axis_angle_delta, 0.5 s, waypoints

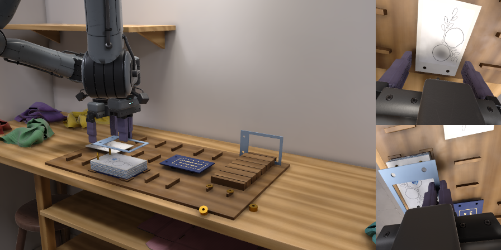R 205 95 98, -1 0 -100, 89 46 -1, 8. L 195 276 54, -2 -1 -100, -89 -45 2, 94. Base. Camera -214 -990 452, 49 83 -27, 86 -51 0

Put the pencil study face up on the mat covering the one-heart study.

right position: -1.3 -0.7 -2.1; rotation: -0.81 0.59 0.00 1.2; gripper: 0.0
left position: -0.1 -0.2 -1.9; rotation: -0.50 0.86 0.01 2.1
base: 0.0 0.0 0.0
